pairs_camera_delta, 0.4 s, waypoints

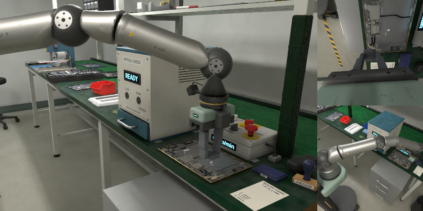R 132 118 707, -1 96 28, 82 -15 55, 35. Base. Camera 1138, 0 -96 -27

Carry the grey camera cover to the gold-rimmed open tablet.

position x=+5 y=+2 z=-4 rotation rx=+0.0 ry=+0.9 rz=+0.0 grip=-8 | base forward=+0 left=+0 turn_left=+0.0
